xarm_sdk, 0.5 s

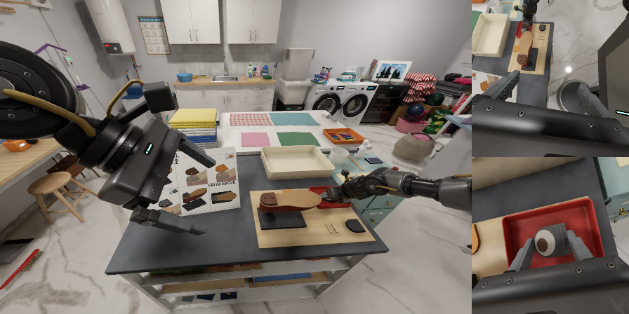R 626 -498 31, 50 1 -86, 2 -100 0, 61. L 313 41 465, 11 -65 -75, -98 6 -20, 110. Base. Camera 137 -5 666, 80 -4 -60, -5 -100 0
right.set_servo_cartesian([625.8, -498.0, 31.3, 179.8, -30.2, 1.1])
right.set_gripper_position(472)
left.set_servo_cartesian([313.4, 40.7, 465.0, -165.0, -38.9, -103.2])
left.set_gripper_position(850)
base.move(0.0, 0.0, 0.0)

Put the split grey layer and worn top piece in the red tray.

right.set_servo_cartesian([625.7, -497.9, 30.0, 179.9, -30.3, 1.1])
right.set_gripper_position(588)
left.set_servo_cartesian([313.6, 41.1, 464.8, -165.0, -38.9, -103.2])
base.move(0.2, 0.0, 0.0)
